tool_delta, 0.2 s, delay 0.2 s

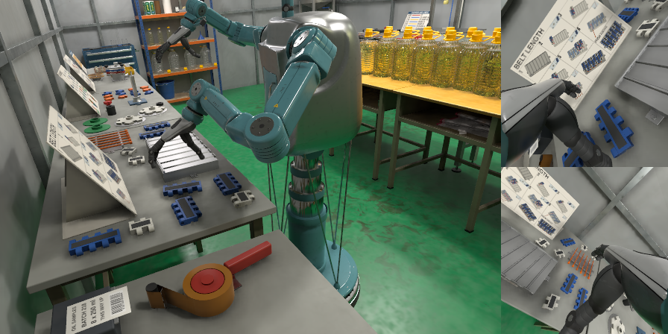R -311 194 1458, 0 100 0, -94 0 -34, 96, tips 15 -36 106, 21 129 107, 4 131 108. L -253 414 933, 0 100 -9, 97 2 24, 96, tips 15 25 115, 21 -119 116, 4 -119 117. Base. Camera 1365, -3 43 90, 100 8 0

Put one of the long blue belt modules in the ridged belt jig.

R501499500t500500500i500500500m500500499 L502500517t500500500i500500500m500500500
